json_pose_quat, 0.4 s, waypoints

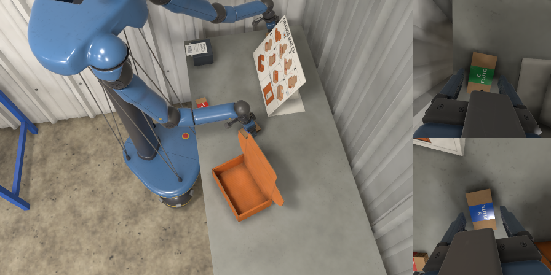R 526 7 811, 14 15 -98, 74 -68 0, 80. L 517 646 811, 26 8 -96, 30 -95 0, 79. Base. Camera 683 -882 2404, -19 43 -88, 96 29 -6
{"right": {"position": [0.526, 0.007, 0.811], "rotation": [0.041, -0.910, -0.401, -0.096], "gripper": 0.080}, "left": {"position": [0.517, 0.646, 0.811], "rotation": [0.021, -0.979, -0.150, -0.136], "gripper": 0.079}, "base": [0.000, 0.000, 0.000]}

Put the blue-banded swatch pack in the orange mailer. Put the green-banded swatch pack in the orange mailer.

{"right": {"position": [0.525, 0.007, 0.800], "rotation": [0.041, -0.908, -0.405, -0.096]}, "left": {"position": [0.517, 0.646, 0.800]}, "base": [0.000, 0.000, -0.001]}
